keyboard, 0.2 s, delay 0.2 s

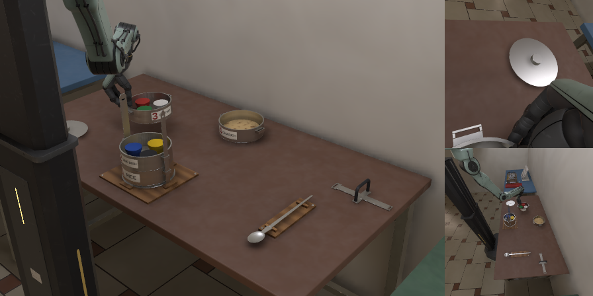R -369 888 1921, 40 92 -3, -91 40 8, 0, tips 20 48 147, 26 65 149, 5 65 150, -16 60 146. Base. Camera 999, -1 49 87, 100 2 0

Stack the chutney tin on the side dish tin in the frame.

> d11 r32 w7 e8
